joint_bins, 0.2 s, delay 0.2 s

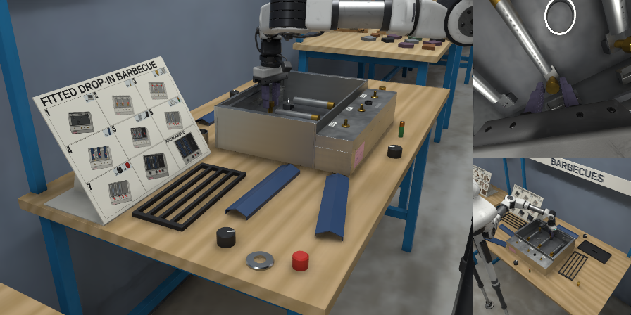R joints -28 93 106 92 87 75 135, 762 -156 81, -1 0 -100, 31 95 0, 32. Torso joints 671. Base. Camera 149 1122 543, 46 -79 -42, -87 -49 -2

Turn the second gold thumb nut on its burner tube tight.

128 129 130 128 127 126 45 73 129 128 128 128
